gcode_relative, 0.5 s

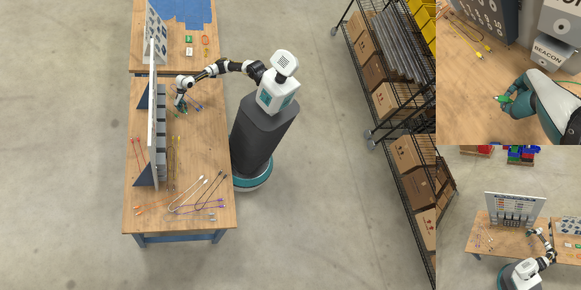R 417 -390 62, -22 62 -75, 93 -10 -36, 3, tips 16 34 124, 16 58 125, 7 45 63, -10 43 56, -22 41 51. Base. Camera 1163 604 1968, -36 -29 -88, -79 61 12

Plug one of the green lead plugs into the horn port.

G91 G1 X22.5 Y1.9 Z12.6 A-12.5 B0.8 C-24.3 S0.0
